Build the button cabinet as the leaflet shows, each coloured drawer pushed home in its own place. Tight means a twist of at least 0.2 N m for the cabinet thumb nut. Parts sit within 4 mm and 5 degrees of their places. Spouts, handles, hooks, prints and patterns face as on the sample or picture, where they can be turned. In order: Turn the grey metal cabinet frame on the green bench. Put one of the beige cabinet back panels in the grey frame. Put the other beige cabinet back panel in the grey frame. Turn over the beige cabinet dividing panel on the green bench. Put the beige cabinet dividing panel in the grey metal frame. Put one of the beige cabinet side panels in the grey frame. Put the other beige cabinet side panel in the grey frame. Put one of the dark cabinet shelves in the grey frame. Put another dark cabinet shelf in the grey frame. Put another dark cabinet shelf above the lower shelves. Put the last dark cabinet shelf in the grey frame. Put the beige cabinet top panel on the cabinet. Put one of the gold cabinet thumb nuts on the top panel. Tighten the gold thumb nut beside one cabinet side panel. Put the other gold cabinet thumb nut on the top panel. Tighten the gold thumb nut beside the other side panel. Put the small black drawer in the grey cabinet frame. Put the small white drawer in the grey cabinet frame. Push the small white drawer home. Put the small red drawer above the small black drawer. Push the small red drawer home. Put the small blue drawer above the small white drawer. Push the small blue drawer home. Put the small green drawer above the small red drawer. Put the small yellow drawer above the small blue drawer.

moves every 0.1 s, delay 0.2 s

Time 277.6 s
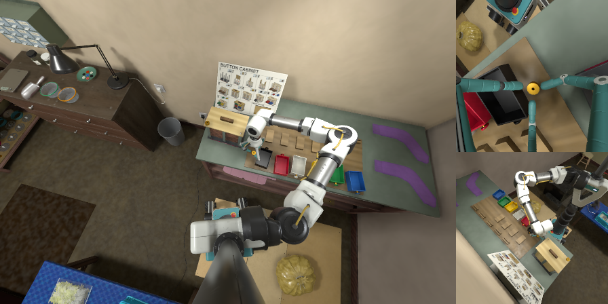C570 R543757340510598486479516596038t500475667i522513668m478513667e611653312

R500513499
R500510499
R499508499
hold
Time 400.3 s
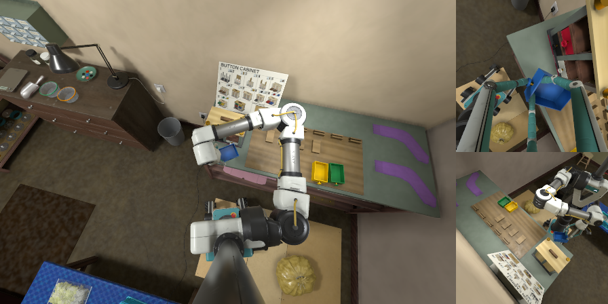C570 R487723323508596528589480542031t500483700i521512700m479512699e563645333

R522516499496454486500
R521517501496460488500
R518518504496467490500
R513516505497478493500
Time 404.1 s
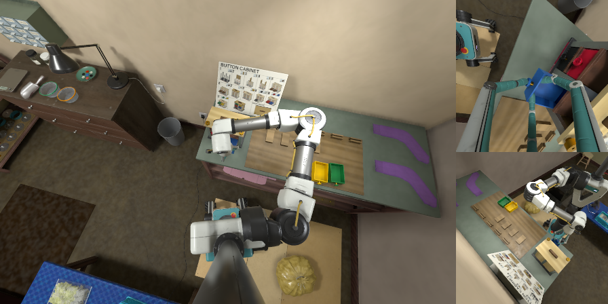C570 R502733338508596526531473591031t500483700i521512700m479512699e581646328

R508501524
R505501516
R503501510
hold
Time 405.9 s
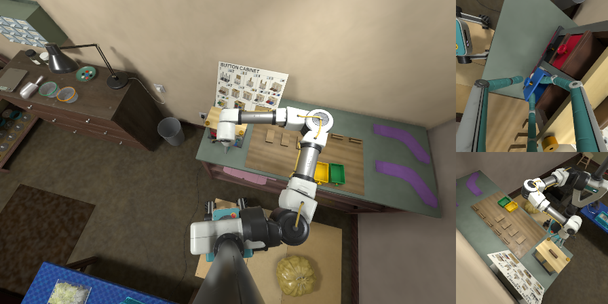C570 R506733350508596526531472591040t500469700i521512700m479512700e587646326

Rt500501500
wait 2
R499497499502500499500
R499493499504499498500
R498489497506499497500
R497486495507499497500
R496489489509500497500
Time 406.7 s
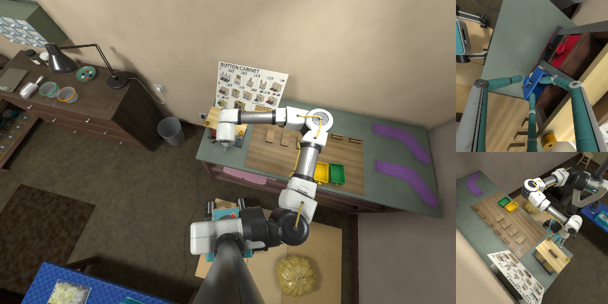C570 R506732350509595529530470591041t500468700i521512700m479513700e587645326

R494493484511500496500
R493499480513500495500
R492504479515500495500
R493511483514500496500
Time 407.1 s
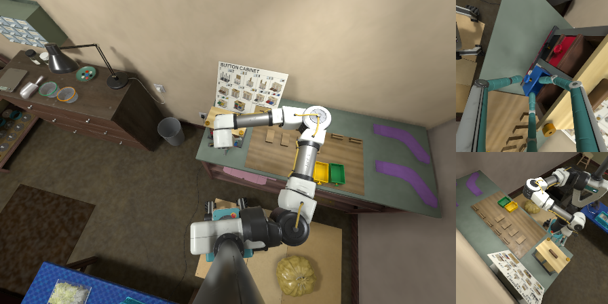C570 R505728348512592538528460587041t500469700i521512700m479513700e583642327

R495517488512500496500
R497520493511500496500
R498522496510500496500
R499521497510500497500
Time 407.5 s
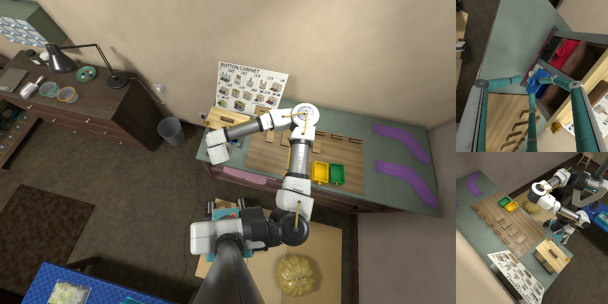C570 R504731344516584551526446580041t500469700i521512700m479513700e573641330

R500520499509500497500
R501515502
R502509506
R503504510i501500500
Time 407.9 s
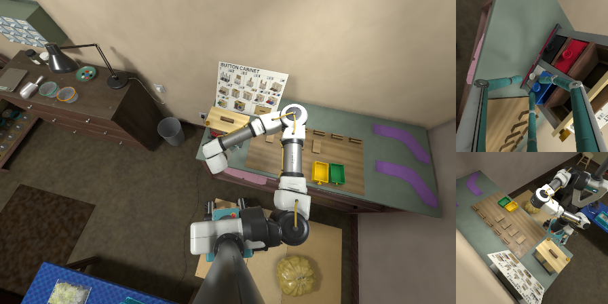C570 R504737344519578560524437574041t500469700i521512700m479513700e566645332

R503502512
R503501512
R502500509
R501500505
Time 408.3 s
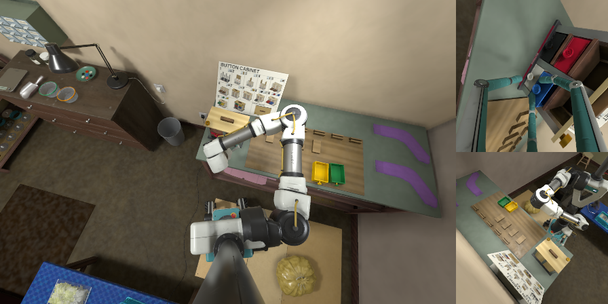C570 R505738348520577561524436573041t500469700i521512700m479513700e566646332

R500500502
hold
hold
hold
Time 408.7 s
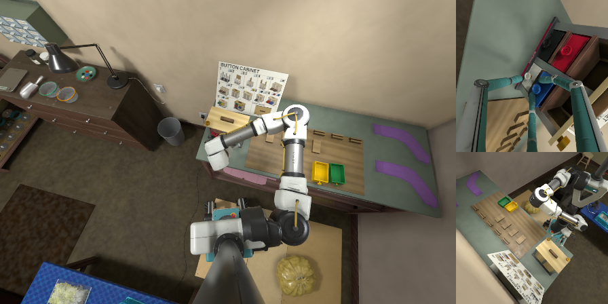C570 R506738350520577561524436573041t500469700i521512700m479513700e568646332

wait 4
R499500499
R499500500
R500500502
R501501504500501500500
R501501505
R501501505
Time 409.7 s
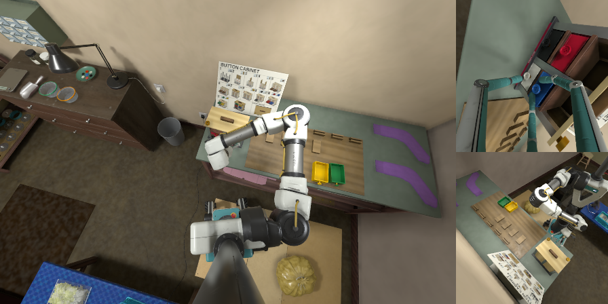C570 R506738351520577561524436573041t500469700i521512700m479513700e568646332

R501500504
R501500504
hold
hold
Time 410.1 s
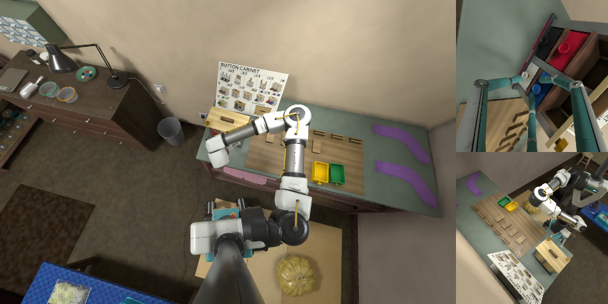C570 R507738353520577561524436573041t500469700i521512700m479513700e569645331

hold
Rm500499500
hold
Ri500501500
Ri499501500
hold
Ri499502500
Rm500501500
hold
Ri500502501
hold
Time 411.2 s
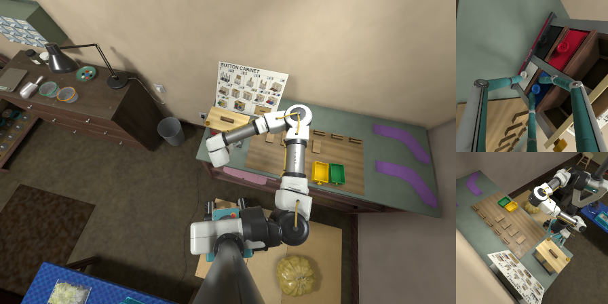C570 R507738353520577561524436573040t500469700i520512700m479512699e570645331

Ri501503501
R499500498i502503500
R497496493497500501500
R496492488495501503500i503503500
R496487482493508509500i501500500
R499485478494516515500i499498500
R503486480497527521500
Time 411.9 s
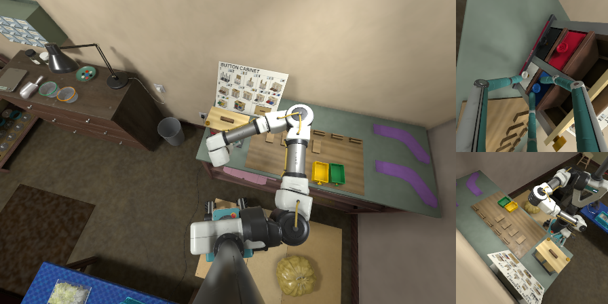C570 R506737351519579558526439575043t500469700i523515700m479513699e571645331

R507489483501535524500
R509492487504540525500
R510494488506542526500i500499500
R511495489506543526500
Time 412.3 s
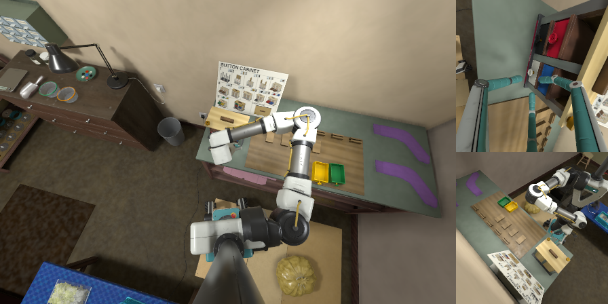C570 R507733345516585551559450564041t500469700i521513700m479513699e577646330

R510495489506543526500
R510494490506543525500
R510494490506543525500e520517491
R511494490506544525500e520517490
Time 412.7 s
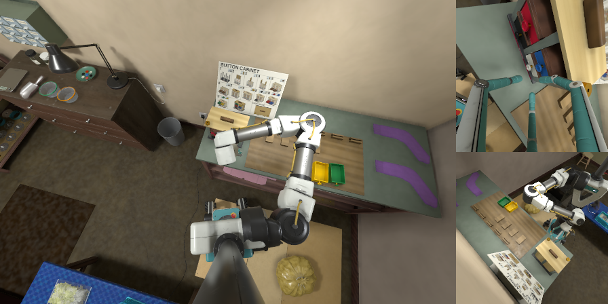C570 R511731342515586549592470525041t500469700i522512700m479513699e584652328

R512495490506544525500e520509490
R512496490505544524500e520503491
R513495491505544524500e521503490
R514495491505544524500e523506489
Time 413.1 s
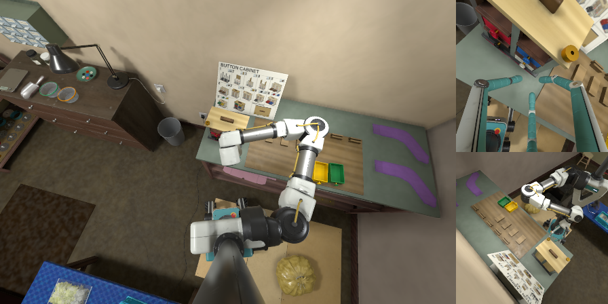C570 R514730340514587547597497477041t500469700i522512700m479513699e589658326

R515495492505545524500e525520486
R517495493505545524500
R520496495504545523500
R523497496504545523500
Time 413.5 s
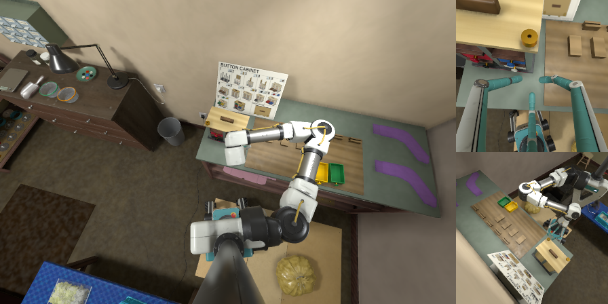C570 R519728338513588545573523435041t500469700i522512700m479513699e595659323

R526497498504545522500
R530498501504545522500
R535499504504545522500
R544501509504545522500
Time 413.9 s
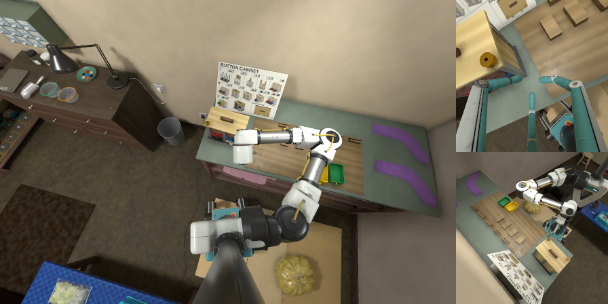C570 R527727337512590543526539412041t500469700i522512700m479513699e604666317

R553502512504545521500
R560503511504545521500
R565504507504545521500e555490431
R567505499504545521500
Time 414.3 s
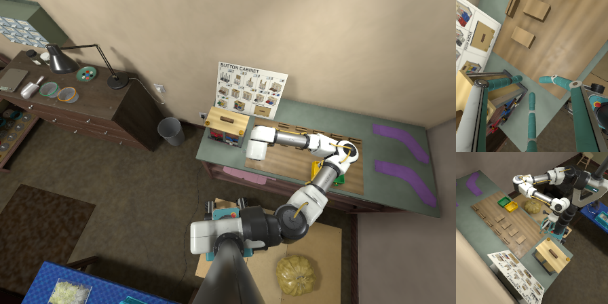C570 R541727340511591541471542414041t500469700i522512700m479513699e619668304

R569505492504546520500
R569506483504546520500
R569506476503546520500
R570506470503546520500
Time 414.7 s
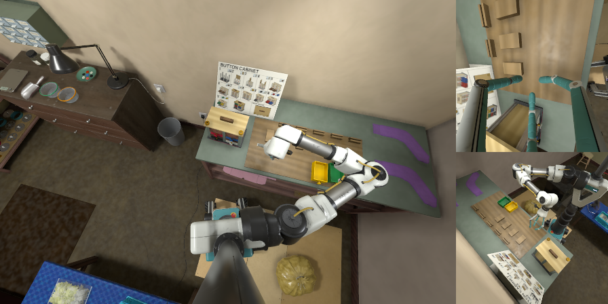C570 R562729340510592539425533442041t500469700i522512700m479513699e636664281

R570506466503546520500
R571506465503546519500e507460410
R571506464502547519500e499462416
R571506464502547519500e493468420
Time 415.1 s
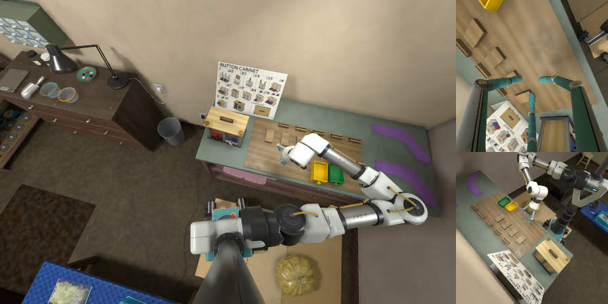C570 R584731331509592537402514488041t500469700i522512700m479513699e646653250

R571506464502547519500
R571506464502547519500
R571506464502547518500
R571506464502547518500e483489455
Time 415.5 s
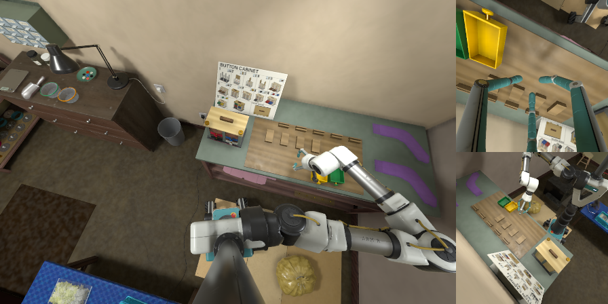C570 R606733321508593535408493539041t500469700i522512700m479513699e644640221

R571507464502547517500e485495462
R571507464502547517500e487499470
R571507464502547517500e490502477
R571507464501547517500e493504482
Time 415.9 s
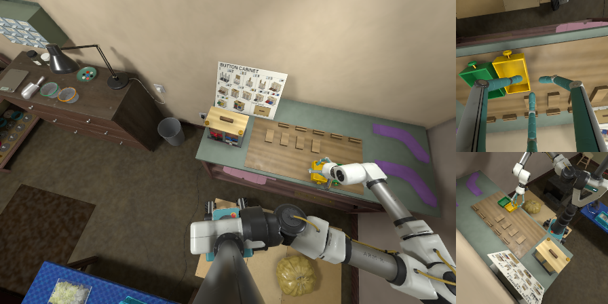C570 R629735310506594533443476579041t500469700i522512700m479513699e637634202

R568508465501546516500e497507490
R557511470501539513500e501509498
R543515477501530509500
R526516485500518505500
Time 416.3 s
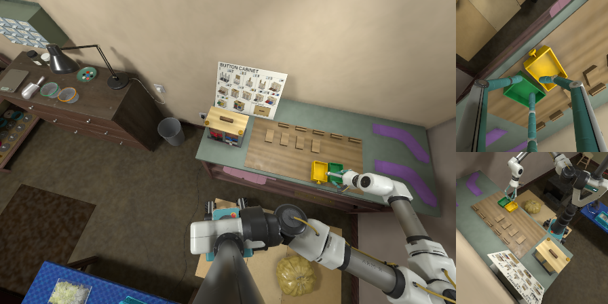C570 R651738299505595531494469595041t500469700i522512700m479513699e632634192

R513513492
R504508496
R500504498500501500500
hold
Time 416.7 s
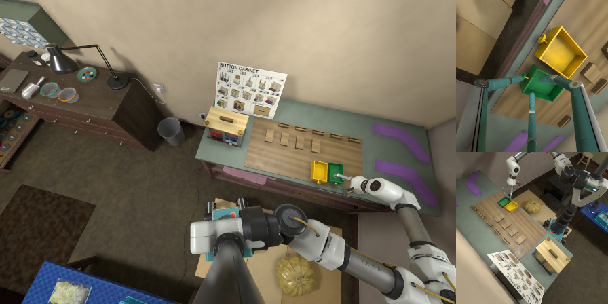C570 R660742295505595530515469594041t500469700i522512700m479513699e631636191

hold
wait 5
R499505499
R499510499
R499515499
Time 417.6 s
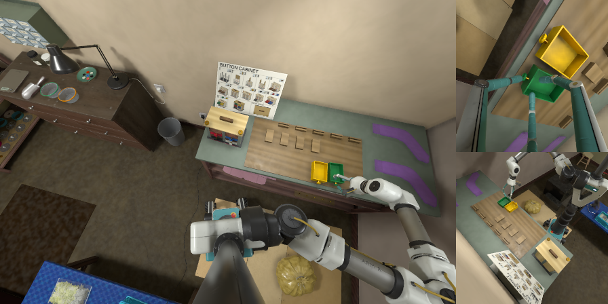C570 R660743294505595530516469594041t500469700i522512700m479513699e632636191

R499517498
R499515497500499500500
R500510497
R499506497
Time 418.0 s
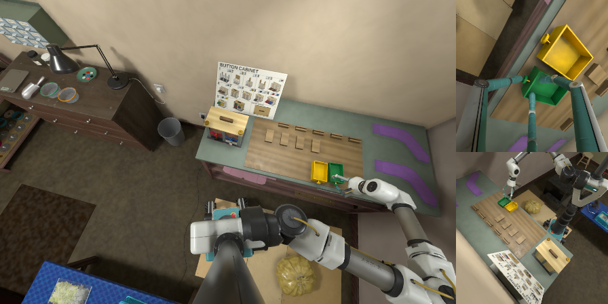C570 R660747295505595530516469594041t500469700i522512700m479513699e633637193

hold
R499501498
hold
hold
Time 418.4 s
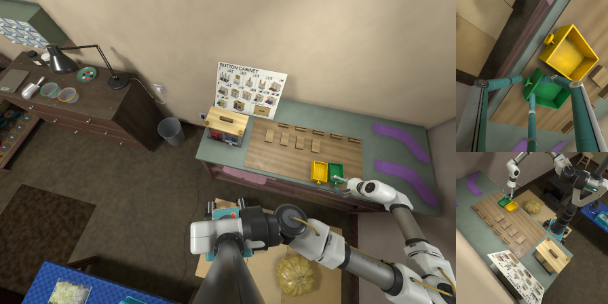C570 R660749294505595530515469594041t500469700i522512700m479513699e633638193

Rt500507501
hold
Rt500507500
Rt500509499
Rt500509499
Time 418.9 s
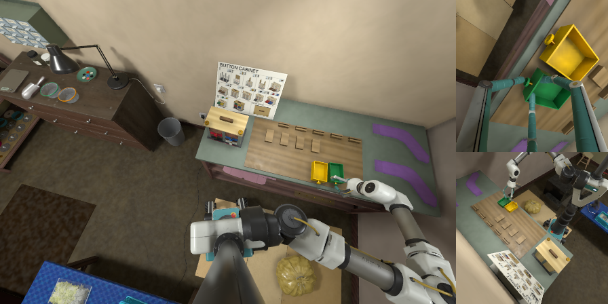C570 R660749294505595530515469594037t500475701i522512700m479513699e633638193

Rt500509499
Rt500509499i499499500m500499500
Rt500510498i499497499m500497500
Rt500511497i498495499m500494500
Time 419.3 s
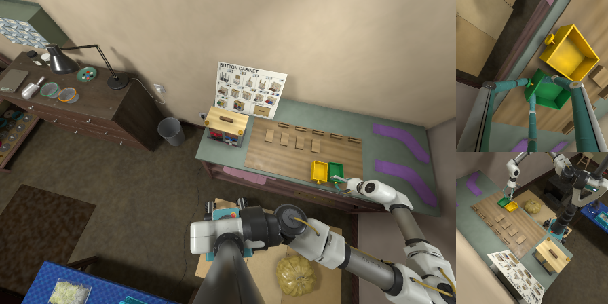C570 R660749294505595530515469594033t500482700i522514700m479514700e633638193

Rt500513496i498493498m501492499
Ri498491498m502490499
Ri498489498m502488498
hold
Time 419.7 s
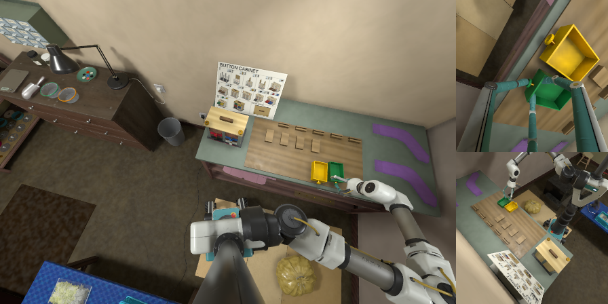C570 R660749294505595530515469594032t500484700i521514699m478514700e633638193

hold
R499492499e504504506
R498481499
R496466503501498499500
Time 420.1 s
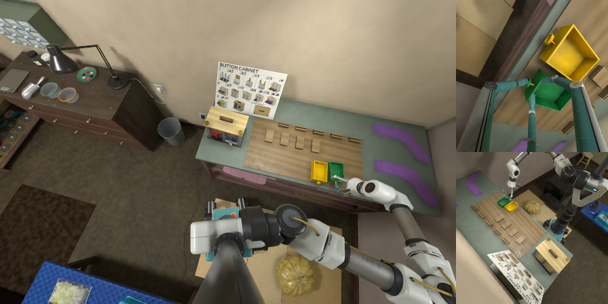C570 R660749294505595530515469594031t500484701i521513699m478513700e633638193

R492453509500495498500
R483443522500489496500e504489512
R473439535499482495500e510491523
R467437544499478493500e515494532
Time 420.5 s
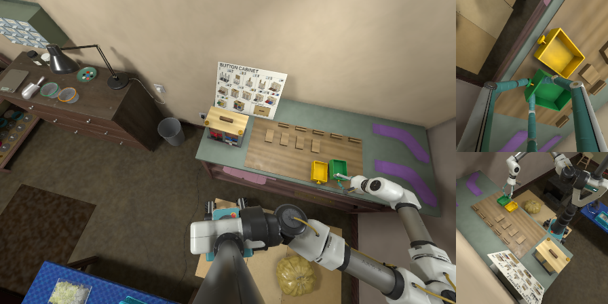C570 R659741295505595531513469594031t500484701i521513699m478512700e631635191

R464436548499476492500e518495540
R463436549499475492500e521500547
R462436549499475492500
R462436550499475492500
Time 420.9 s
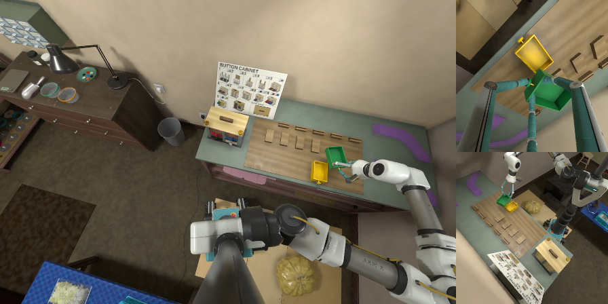C570 R650721308505595530491470595031t500484701i521513699m478512700e633632196

R462437549499475492500
R461438549499473491500e522514572
R458440547499470490500e521523579
R452448540498465489500
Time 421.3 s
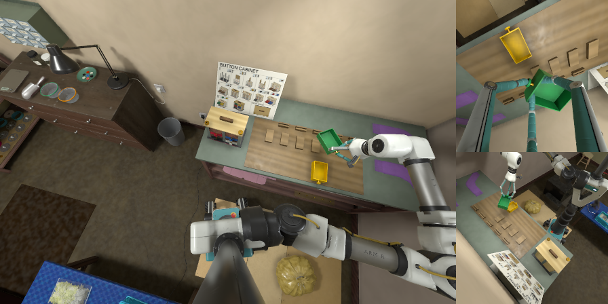C570 R637698326506595530459475588031t500484701i521513699m478512700e639632210

R447458531498460487500
R444471520498456486500
R444483510498454486500
R444494502498454485500
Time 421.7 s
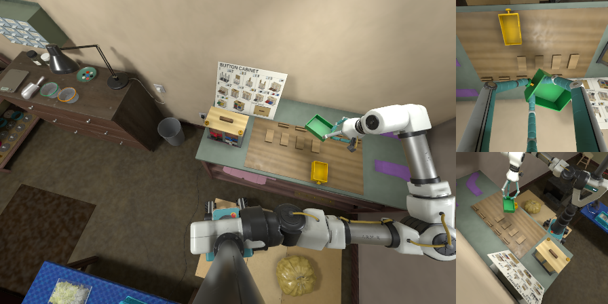C570 R622682339506595529426484565031t500484701i521513699m478512700e644638230

R445502496497453485500
R445507492497453485500
R445510490497453485500
R445511489497453486500
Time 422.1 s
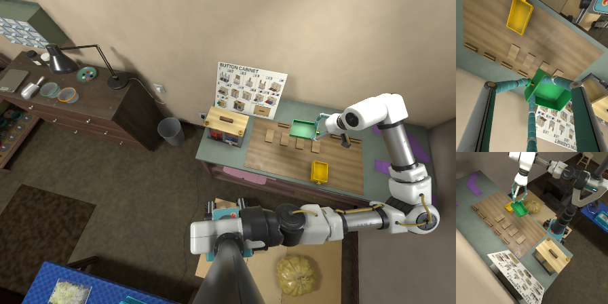C570 R605680340506595530402500520031t500484701i521513699m478512700e645646246

R445512488497453486500
R446512488497453486500e484526554
R445512488497453486500e483520552
R445512488496453485500e482511551
